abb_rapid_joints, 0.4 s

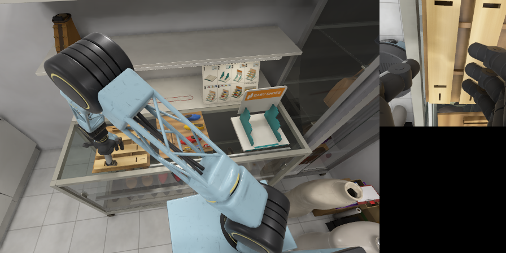R joints -50 49 -4 100 4 30 48, 533 495 1010, 3 0 -100, 100 -8 3, 66, tips 0 -46 176, 30 43 178, 0 43 178, -30 43 178. Torso joints 727. Base. Head -12 53. Camera 12 188 1870, 59 -12 -80, -20 -98 0
MoveAbsJ [-50.0,49.3,-4.4,100.0,4.4,29.6,47.8], vmax, fine, tool0;
g_MoveTo 65.6;
Set_thumb [0.0,-45.5,176.0];
Set_index [30.3,43.1,178.0];
Set_middle [0.0,43.3,178.1];
Set_ring [-30.3,42.9,178.3];
Set_torso [727.2];
Set_base [0.0,0.0,0.0];
Set_head [-11.8,53.3];

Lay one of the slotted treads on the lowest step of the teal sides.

MoveAbsJ [-49.9,53.9,-4.0,98.9,4.8,26.2,47.8], vmax, fine, tool0;
g_MoveTo 66.4;
Set_thumb [0.0,-46.0,176.1];
Set_middle [0.0,43.1,178.1];
Set_ring [-30.3,43.2,178.4];
